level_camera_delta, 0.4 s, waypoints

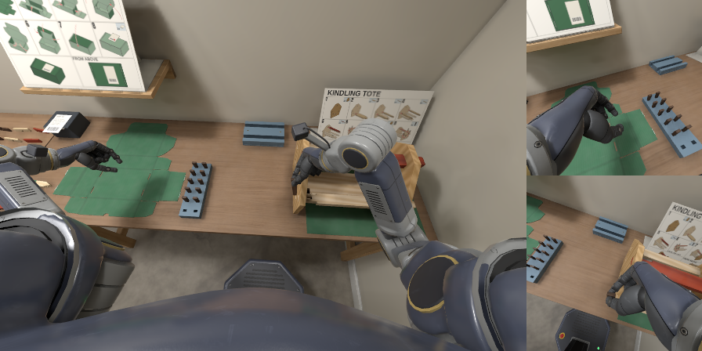R 89 463 253, -38 88 -27, 12 33 94, 0, tips 16 36 124, 17 54 126, 7 45 63, -10 43 56, -22 42 51. L -489 533 346, 50 87 -3, -6 0 -100, 9, tips 15 -30 125, 15 -63 126, 6 -44 75, -10 -40 66, -22 -39 60. Base. Head 4 60. Camera 1604, 0 87 50, 100 0 0

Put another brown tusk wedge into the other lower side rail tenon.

R646483498495509501500t502511496i502488496m500500500r500499500l500500500 L501500500t500500500i500500500m500500500r500500500l500500500 B500500500 E499500
